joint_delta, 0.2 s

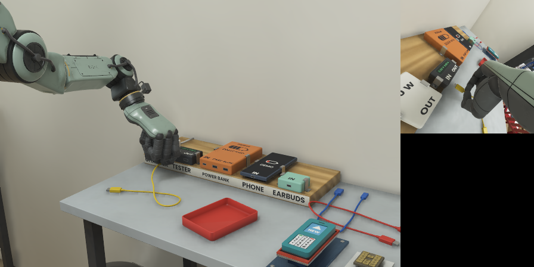R joints -33 34 46 -36 -90 104, 629 207 41, -3 -2 -100, 37 -93 0, 0, tips 23 47 129, 25 62 131, 8 53 76, -14 51 68. Torso joints 769. Base. Camera 80 -916 543, 48 81 -32, 85 -52 -3

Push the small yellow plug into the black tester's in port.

R514508496528505486500t503519489i504482487m500500500r500500500 B500500500
